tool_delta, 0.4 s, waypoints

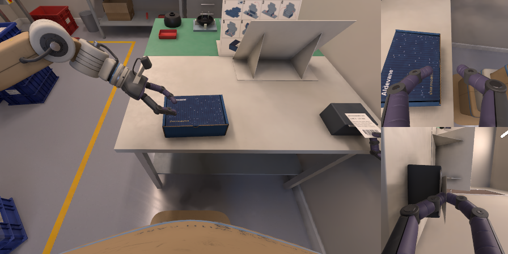R 619 458 284, -28 0 96, 0 -100 0, 0, tips 0 -4 145, 0 7 146. L -56 361 337, 79 61 -8, 4 -17 -98, 38, tips 0 28 146, 0 -27 147. Base. Head 0 54. Camera 1340, 0 81 58, 100 0 0

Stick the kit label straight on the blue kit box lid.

R522518436500500500500t500521487i500469480 L500499500500500500501t500500500i500500500 B500500500 E499500
